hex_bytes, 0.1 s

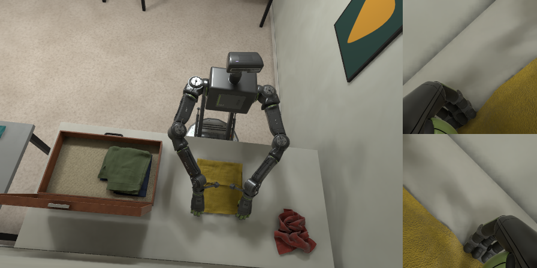R 138 1498 248, -1 100 0, 7 0 -100, 37, tips 15 21 124, 21 73 126, 4 73 126, -13 73 121, -28 76 110. L 373 1499 234, -1 100 0, 18 0 98, 38, tips 15 -21 124, 21 -73 126, 4 -73 125, -12 -73 122, -28 -76 109. Base. Camera 1516, 9 90 44, 99 -10 0

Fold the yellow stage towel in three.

8008008008008008009C08008008008008008008008008008008008008008008008008008008008008009BE80080280D800800800800800800800800800800800800800800800
